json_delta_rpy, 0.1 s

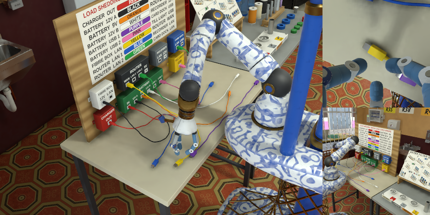R 279 332 67, 3 23 -97, -16 -96 -23, 28, tips 0 -22 147, 19 11 147, -19 11 146. Base. Camera -273 1089 975, 52 -61 -60, -80 -60 -8

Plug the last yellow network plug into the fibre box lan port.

{"arm": {"position": {"x": 0.6, "y": 0.4, "z": -1.7}, "grip": 0.11, "thumb": {"thumb_x": 0.0, "thumb_y": 5.2, "thumb_z": -3.0}, "index": {"index_x": -7.1, "index_y": -4.1, "index_z": -4.5}, "middle": {"middle_x": 7.1, "middle_y": -3.6, "middle_z": -4.0}}}
